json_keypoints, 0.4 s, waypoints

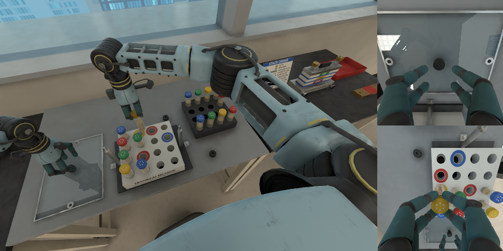R 537 -22 185, 0 -1 -100, -99 13 0, 5, tips 19 -10 130, 19 11 130, -19 12 130, -19 -12 130. L 524 271 68, 0 0 -100, 99 -15 0, 43, tips 19 29 131, 19 -30 131, -19 -30 131, -19 30 131. Base. Camera 121 -32 609, 53 -27 -81, -45 -89 0
{"right": {"points": [537.4, -21.3, 305.0, 549.4, -23.8, 185.0, 524.4, -20.6, 185.0], "thumb": [19.2, -10.3, 129.9], "index": [18.6, 11.2, 130.4], "middle": [-18.6, 12.0, 130.4], "ring": [-18.6, -12.1, 130.3]}, "left": {"points": [523.6, 271.3, 187.6, 554.8, 266.5, 67.6, 492.5, 275.6, 67.6], "thumb": [18.6, 29.4, 131.3], "index": [18.6, -29.7, 130.8], "middle": [-18.6, -29.7, 130.8], "ring": [-18.6, 29.6, 131.3]}, "base": [0.0, 0.0, 0.000]}

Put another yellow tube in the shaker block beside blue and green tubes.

{"right": {"points": [536.1, 1.6, 305.4, 546.1, 0.1, 185.4, 526.3, 2.6, 185.4], "thumb": [18.2, -1.2, 126.2], "index": [18.6, -2.8, 123.4], "middle": [-18.6, -3.0, 123.4], "ring": [-18.6, 2.9, 123.3]}, "left": {"points": [523.5, 271.4, 187.5, 555.0, 266.5, 67.6, 492.2, 275.7, 67.5], "thumb": [18.6, 29.7, 131.3], "index": [18.6, -30.1, 130.7], "middle": [-18.6, -30.1, 130.7], "ring": [-18.6, 29.3, 131.6]}, "base": [0.0, -0.1, 0.000]}
